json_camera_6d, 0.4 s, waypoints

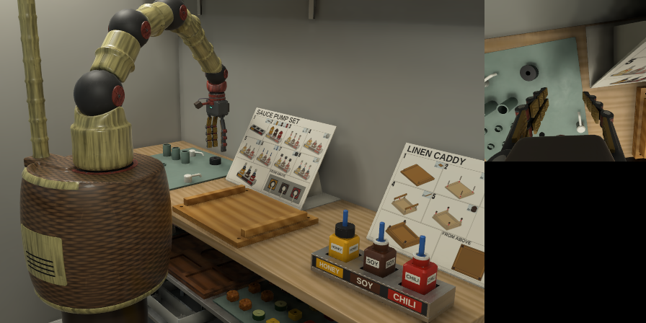R -96 -65 2197, 0 96 26, 53 22 -82, 76. Base. Camera 664, 0 -96 -28
{"arm": {"position": [-0.096, -0.065, 2.197], "rotation": [0.849, -0.143, 0.509, 0.529, 0.221, -0.819], "gripper": 0.076}, "base": [0.000, 0.000, 0.000]}

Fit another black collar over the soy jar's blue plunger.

{"arm": {"position": [-0.111, -0.078, 2.311], "rotation": [0.748, -0.182, 0.638, 0.663, 0.200, -0.721], "gripper": 0.076}, "base": [0.000, 0.000, 0.000]}
